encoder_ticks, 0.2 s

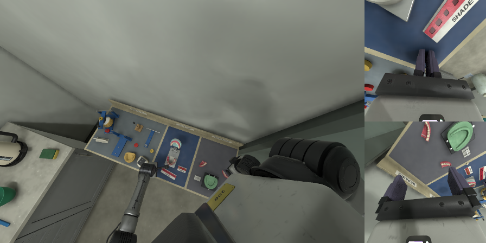R joints -65 10 0 140 4 -74 8, 20 -260 223, 0 0 -100, 0 100 0, 94. L joints 12 20 -59 75 27 -65 -83, 316 121 14, -5 -5 -100, -76 65 0, 7. Torso joints 688. Base. Camera 202 -36 961, 27 -23 -94, -65 -76 0
1304,2159,2051,3639,2098,1204,2134,94,2185,2278,1371,2906,2353,1304,1105,7,688,0,0,2048

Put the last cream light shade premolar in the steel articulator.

1304,2159,2051,3639,2098,1204,2134,94,2185,2278,1371,2906,2353,1304,1105,0,688,0,0,2048
